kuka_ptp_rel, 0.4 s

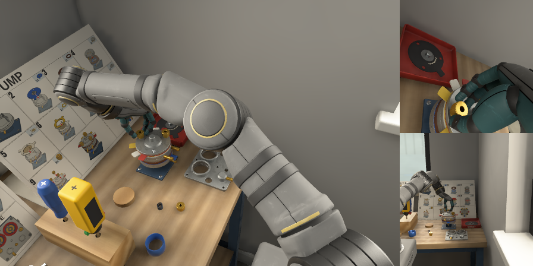R joints -144 -65 -129 50 -76 103 126, 536 -233 108, 0 -1 -100, -58 -81 0, 16, tips 11 24 104, 20 53 105, 5 53 105. Torso joints 573. Base. Camera 143 204 638, 33 -64 -69, -90 -43 -3

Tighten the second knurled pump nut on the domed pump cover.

PTP_REL {A1 20.50, A2 11.71, A3 8.54, A4 31.28, A5 -9.65, A6 -30.41, A7 -26.41}
GRIP(20.1)
SET_middle({middle_x 0.0, middle_y 1.3, middle_z 0.1})
